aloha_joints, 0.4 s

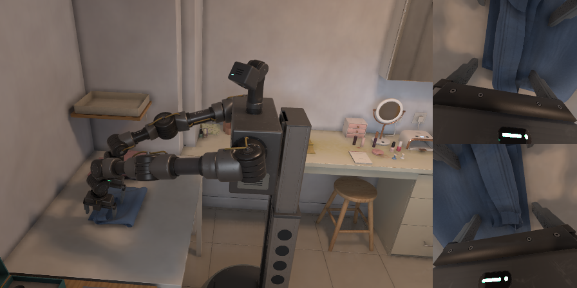R joints 80 -7 -113 25 -57 17 40, 699 -63 55, 16 18 -97, 99 -1 16, 110. L joints 79 -8 -117 23 -53 23 42, 701 45 54, 15 -24 -96, -99 0 -16, 110. Torso joints 748. Base. Camera 152 1264 1062, 3 -89 -46, -100 -5 3
[1.386, -0.143, -2.034, 0.407, -0.921, 0.404, 0.735, 1.00, 1.391, -0.118, -1.969, 0.441, -0.993, 0.296, 0.697, 1.00, 0.748, 0.000, 0.000, 0.000]

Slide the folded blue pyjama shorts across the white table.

[1.376, -0.194, -2.159, 0.305, -0.856, 0.510, 0.777, 1.00, 1.381, -0.171, -2.065, 0.325, -0.947, 0.389, 0.700, 1.00, 0.748, 0.000, 0.000, 0.000]
